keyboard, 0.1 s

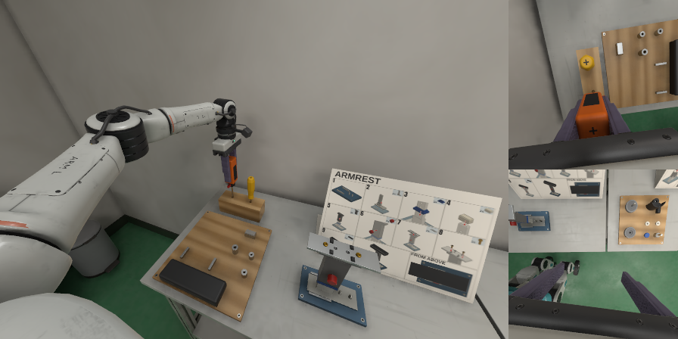R 461 227 -37, 0 100 0, 87 0 -49, 128. L -94 382 567, 1 100 0, -36 0 -93, 42. Base. Head 30 32. Camera 557, 0 53 85, 100 0 0

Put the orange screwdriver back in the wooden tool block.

L> f9 x10
